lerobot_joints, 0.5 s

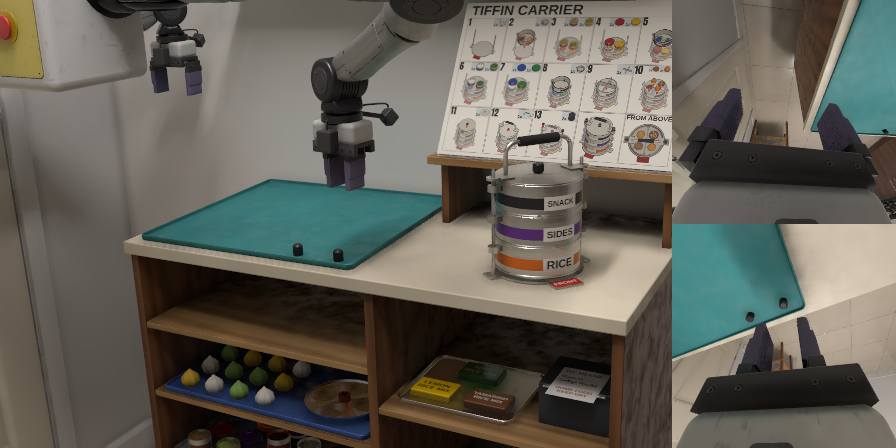R joints 87 65 -125 127 64 -62 76, 348 -312 143, 0 -1 -100, -12 -99 1, 33. L joints 54 43 -50 92 64 -103 37, 559 300 238, 0 0 -100, 0 -100 0, 94. Torso joints 490. Base. Camera -860 -1215 532, 76 58 -29, 60 -80 -5
{"right_j1.pos": 87.0, "right_j2.pos": 64.9, "right_j3.pos": -124.6, "right_j4.pos": 126.8, "right_j5.pos": 64.4, "right_j6.pos": -62.2, "right_j7.pos": 76.0, "right_grip.pos": 35, "left_j1.pos": 53.7, "left_j2.pos": 42.7, "left_j3.pos": -50.1, "left_j4.pos": 92.1, "left_j5.pos": 64.0, "left_j6.pos": -103.0, "left_j7.pos": 37.2, "left_grip.pos": 100, "t1.pos": 490.4, "forward.pos": 0.0, "left.pos": 0.0, "turn_left.pos": 0.0}

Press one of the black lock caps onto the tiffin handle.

{"right_j1.pos": 76.1, "right_j2.pos": 49.3, "right_j3.pos": -125.1, "right_j4.pos": 125.9, "right_j5.pos": 51.7, "right_j6.pos": -61.6, "right_j7.pos": 88.6, "right_grip.pos": 35, "left_j1.pos": 53.7, "left_j2.pos": 42.7, "left_j3.pos": -50.1, "left_j4.pos": 92.1, "left_j5.pos": 64.1, "left_j6.pos": -103.0, "left_j7.pos": 37.2, "left_grip.pos": 100, "t1.pos": 489.5, "forward.pos": -0.1, "left.pos": 0.0, "turn_left.pos": 0.0}
